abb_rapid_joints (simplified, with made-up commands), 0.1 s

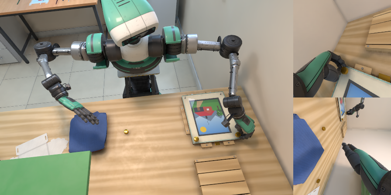R joints 110 103 -80 133 -75 41 110, 498 -292 189, 76 -12 -64, 17 99 1, 30, tips 55 104 74, 27 144 97, 5 153 102, -18 145 97, -40 123 85. L joints 118 82 -108 102 54 -73 77, 555 495 35, 0 1 -100, -65 -76 -1, 0, tips 2 -53 114, 24 -59 125, 7 -56 124, -10 -43 56, -22 -42 51. Torso joints 136. Base. Camera 888 54 922, -57 -1 -82, 7 100 -6
T_ROB_R: MoveAbsJ [109.7,103.2,-80.3,132.8,-75.0,41.0,110.2], v10, fine, tool0;
T_ROB_R: g_MoveTo 29.9;
T_ROB_R: Set_thumb [55.3,103.6,74.2];
T_ROB_R: Set_index [27.0,143.6,96.7];
T_ROB_R: Set_middle [4.6,153.5,102.2];
T_ROB_R: Set_ring [-17.6,144.9,97.5];
T_ROB_R: Set_little [-39.7,122.6,85.5];
T_ROB_L: MoveAbsJ [118.1,81.8,-108.1,102.1,53.6,-73.0,77.1], v10, fine, tool0;
T_ROB_L: g_MoveTo 0.0;
T_ROB_L: Set_thumb [2.4,-53.5,114.3];
T_ROB_L: Set_index [24.4,-59.0,124.6];
T_ROB_L: Set_middle [6.8,-56.5,123.6];
T_ROB_L: Set_ring [-9.8,-43.1,55.8];
T_ROB_L: Set_little [-21.9,-41.9,50.8];
Set_torso [135.8];
Set_base [0.0,0.0,0.0];

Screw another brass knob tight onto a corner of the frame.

T_ROB_R: MoveAbsJ [109.7,103.3,-80.3,132.8,-74.7,41.0,109.9], v10, fine, tool0;
T_ROB_R: g_MoveTo 30.0;
T_ROB_R: Set_thumb [54.9,103.9,74.3];
T_ROB_R: Set_index [27.1,143.7,96.7];
T_ROB_R: Set_middle [4.7,153.5,102.3];
T_ROB_R: Set_ring [-17.4,144.4,97.8];
T_ROB_R: Set_little [-39.9,123.4,84.6];
T_ROB_L: MoveAbsJ [118.0,81.8,-108.2,102.6,53.8,-73.5,77.3], v40, fine, tool0;
T_ROB_L: g_MoveTo 0.3;
T_ROB_L: Set_thumb [12.9,-54.0,115.8];
T_ROB_L: Set_index [21.9,-49.0,120.6];
T_ROB_L: Set_middle [5.6,-49.6,119.6];
T_ROB_L: Set_ring [-10.0,-42.5,56.0];
T_ROB_L: Set_little [-21.3,-41.2,50.6];
